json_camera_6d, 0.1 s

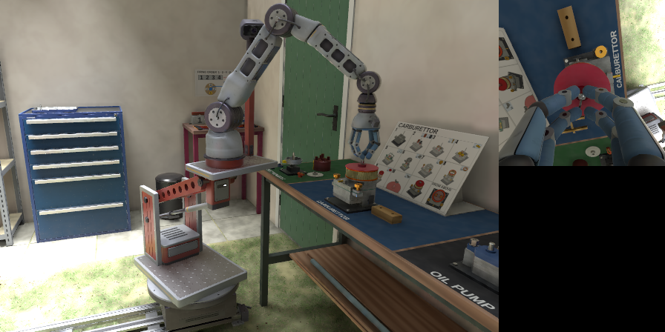R 407 -42 1330, 0 97 25, -99 3 -13, 3, tips 19 -10 147, 18 9 147, -18 11 146, -18 -8 146. Base. Camera 473, 1 -97 -25
{"arm": {"position": [0.407, -0.042, 1.330], "rotation": [0.138, 0.247, -0.959, -0.990, 0.030, -0.134], "gripper": 0.003, "thumb": [0.019, -0.010, 0.147], "index": [0.018, 0.009, 0.147], "middle": [-0.018, 0.011, 0.146], "ring": [-0.018, -0.008, 0.146]}, "base": [0.000, 0.000, 0.000]}

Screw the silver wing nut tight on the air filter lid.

{"arm": {"position": [0.407, -0.042, 1.330], "rotation": [0.628, 0.199, -0.752, -0.778, 0.154, -0.609], "gripper": 0.011, "thumb": [0.019, -0.014, 0.147], "index": [0.018, 0.013, 0.147], "middle": [-0.018, 0.014, 0.146], "ring": [-0.018, -0.012, 0.147]}, "base": [0.000, 0.000, 0.000]}
